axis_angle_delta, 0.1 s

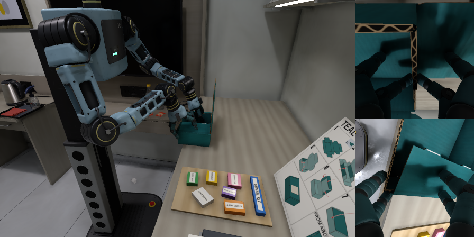R 379 10 924, 36 17 -92, 90 21 39, 78, tips 19 -49 131, 19 45 132, -19 48 131, -19 -47 131. L 454 213 874, 37 -6 -93, 15 99 -1, 88, tips 19 53 130, 19 -52 131, -19 -7 126, -19 7 126. Base. Camera 420 -767 1389, -9 88 -46, 100 8 -2

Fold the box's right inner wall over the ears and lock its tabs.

right position: 0.7 0.2 -0.1; rotation: -0.95 0.27 -0.12 12.9; gripper: 7.8; thumb: -0.1 0.1 0.0; index: 0.0 0.2 0.0; middle: 0.0 0.0 0.0; ring: 0.0 0.0 0.0
left position: -0.1 0.1 -1.1; rotation: 0.45 -0.83 -0.34 0.3; gripper: 8.8; thumb: 0.0 -0.1 0.1; index: 0.0 -0.2 0.0; middle: 0.0 1.1 -0.6; ring: 0.0 -1.2 -0.6
base: 0.0 0.0 0.0
